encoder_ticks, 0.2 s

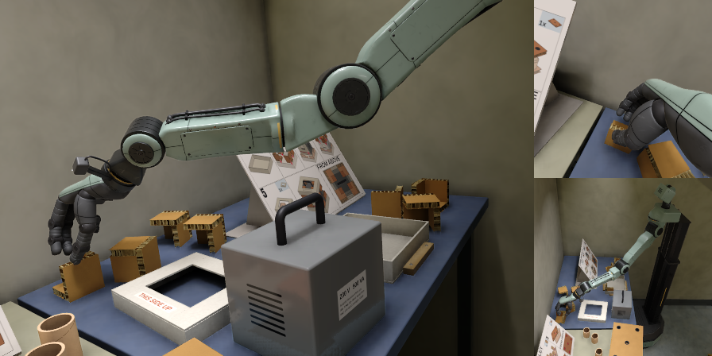R joints -27 45 45 -21 -43 55, 833 362 95, 22 31 -93, 96 -22 16, 30, tips 20 31 149, 31 81 150, 9 80 150, -13 48 80. Torso joints 689. Base. Camera 150 821 354, 47 -86 -22, -88 -46 -10
1737,2559,2555,1807,1557,2671,30,20,31,149,31,81,150,9,80,150,-13,48,80,689,0,0,2048

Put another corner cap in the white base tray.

1737,2569,2493,1785,1606,2701,22,20,35,149,31,75,150,9,75,150,-13,48,79,689,0,0,2048
